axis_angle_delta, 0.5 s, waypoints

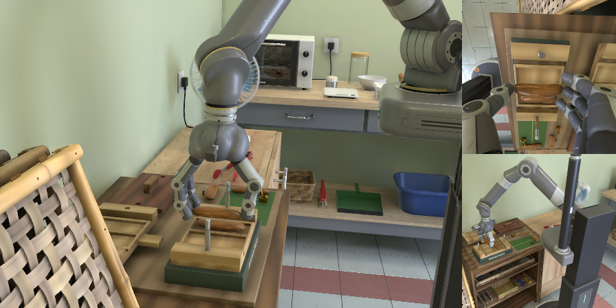R 456 414 136, 2 -1 -100, 100 8 2, 96, tips 0 -62 175, 30 50 178, 0 58 178, -30 49 178. Base. Camera 185 1345 545, 24 -92 -30, -96 -26 3

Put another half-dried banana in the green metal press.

position: 0.0 0.3 -1.8; rotation: 0.97 -0.13 0.22 0.8; gripper: 8.1; thumb: 0.0 0.3 0.0; index: 0.0 0.0 0.0; middle: 0.0 -0.7 0.0; ring: 0.0 0.0 0.0
base: 0.0 0.0 0.0
